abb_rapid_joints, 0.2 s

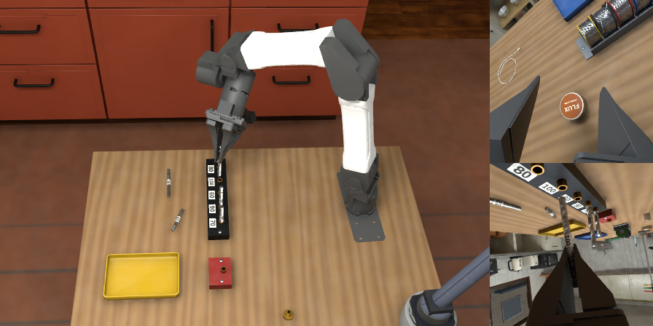R joints -34 13 102 72 37 -100, 375 -379 103, 38 70 -60, -89 46 -2, 7. L joints -35 -63 165 32 56 107, 286 300 111, 82 -11 -57, -49 -64 -59, 75. Camera 461 502 1129, -10 -64 -76, -99 11 4
T_ROB_R: MoveAbsJ [-33.6,12.6,102.2,72.3,37.4,-100.1], vmax, fine, tool0;
T_ROB_R: g_MoveTo 6.7;
T_ROB_L: MoveAbsJ [-35.0,-63.4,165.0,31.6,56.3,107.1], vmax, fine, tool0;
T_ROB_L: g_MoveTo 75.0;

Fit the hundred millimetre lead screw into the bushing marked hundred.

T_ROB_R: MoveAbsJ [-33.6,12.6,102.3,72.1,37.5,-100.3], vmax, fine, tool0;
T_ROB_R: g_MoveTo 1.8;
